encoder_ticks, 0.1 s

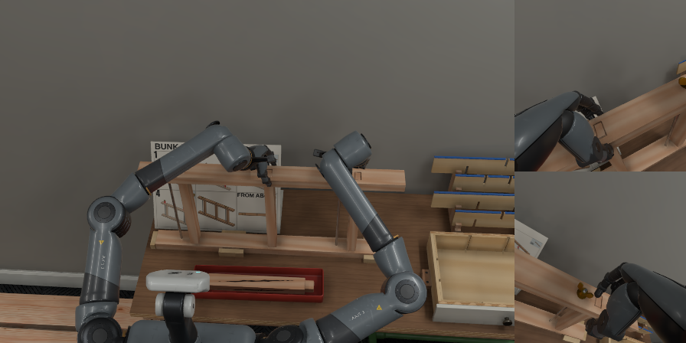R joints 73 84 -40 100 77 -90 45, 611 -359 401, -1 0 -100, 98 -22 -1, 25, tips 17 13 123, 25 65 123, 6 44 75, -13 40 67. L joints 108 33 -75 63 -93 67 -118, 636 -131 355, -1 -31 -95, -100 1 1, 51, tips 17 -18 124, 27 -86 125, 6 -85 125, -14 -43 56. Torso joints 526. Base. Camera -587 -267 1692, 68 9 -73, 9 -100 -5
2873,3000,1592,3188,2929,1028,2559,25,17,13,123,25,65,123,6,44,75,-13,40,67,3275,2426,1193,2762,993,2808,705,51,17,-18,124,27,-86,125,6,-85,125,-14,-43,56,526,0,0,2048

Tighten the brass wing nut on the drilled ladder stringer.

2902,2985,1595,3164,2929,1001,2546,28,17,13,123,26,74,125,6,44,74,-13,40,67,3276,2426,1194,2763,993,2809,706,36,21,-50,114,30,-70,124,3,-69,122,-13,-42,56,526,0,0,2048
